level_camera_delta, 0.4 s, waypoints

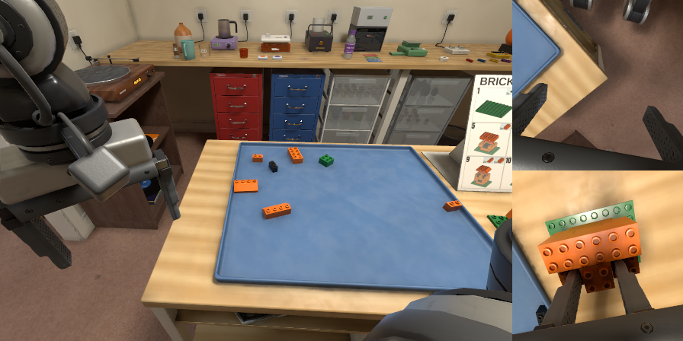R 617 359 304, 0 100 0, 99 0 -14, 39. L -158 226 171, 0 100 0, -84 0 -55, 110. Base. Camera 1224, 0 62 78, 100 0 0

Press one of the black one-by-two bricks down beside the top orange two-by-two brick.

R493478503499499500500 L500500500 B500500500
